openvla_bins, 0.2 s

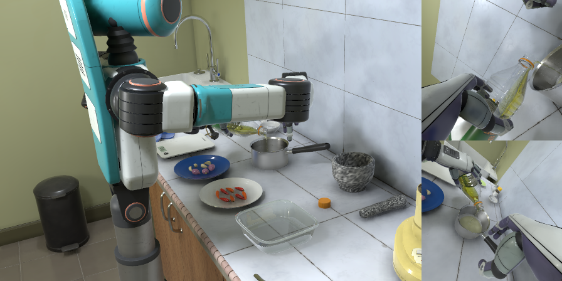R 253 -25 1634, 9 92 37, 8 -38 92, 55, tips 15 12 122, 24 83 123, 6 83 123, -9 32 79, -18 32 70. L 88 -63 1850, 43 41 81, -61 79 -8, 68, tips 27 -6 125, 21 -92 122, 4 -85 124, -18 -79 123, -30 -102 98. Camera 756, -9 -93 -37

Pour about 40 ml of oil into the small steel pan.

128 128 128 128 128 128 152 128 128 128 128 128 128 128 128 128 128 128 128 128 128 128 128 128 128 128 128 128 145 128 128 128 128 128 128 128 128 128 128 128 128 128 128 128
